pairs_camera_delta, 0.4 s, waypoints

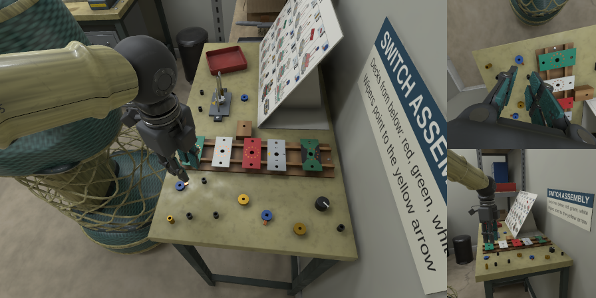R -85 33 510, 9 59 80, 57 -69 45, 26. Camera 521, -8 -60 -80

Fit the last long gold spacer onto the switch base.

position x=-23 y=+106 z=-29 rotation rx=+1.3 ry=+12.6 rz=+17.0
